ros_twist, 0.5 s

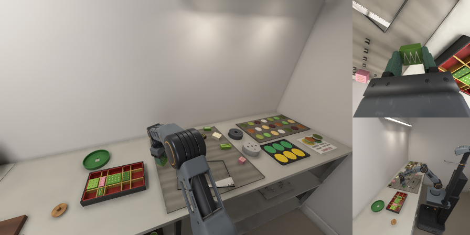R 561 48 90, -13 -12 -98, -65 76 -1, 47. Base. Head -18 31. Camera 26 138 691, 81 -27 -51, -31 -95 0

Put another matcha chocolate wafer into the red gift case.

twist: {linear: {x: -0.043, y: 0.271, z: 0.000}, angular: {x: -0.01, y: 0.01, z: -0.55}}
gripper: {position: 0.045}
cmd_vel: {linear: {x: 0.000, y: 0.000}, angular: {z: 0.000}}
head: {pan: 0.00, tilt: 0.00}
